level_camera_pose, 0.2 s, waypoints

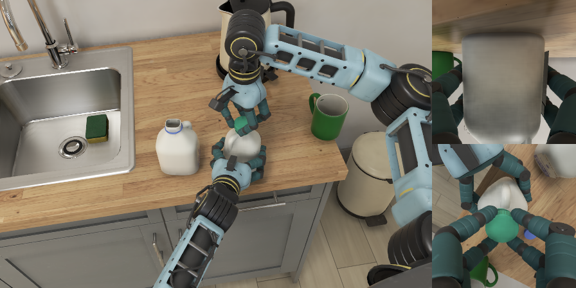R 33 624 556, 0 100 0, -73 -1 68, 14, tips 22 -15 129, 19 15 130, -19 11 129, -19 -15 129. L 32 727 552, 27 34 90, -96 0 29, 76, tips 19 45 131, 19 -47 132, -19 -46 132, -19 46 132. Camera 782, -3 78 62, 100 4 0
R508656389500600500427499568014t500500500i500500500m500500500r500500500 L508682388527534590404500529076t500500500i500500500m500500500r500500500

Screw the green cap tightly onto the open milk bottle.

R509656389501600500472500596000t496515493i500472485m502478487r500525486 L508682387528534589405500530061t500490501i500517499m500516500r500484500
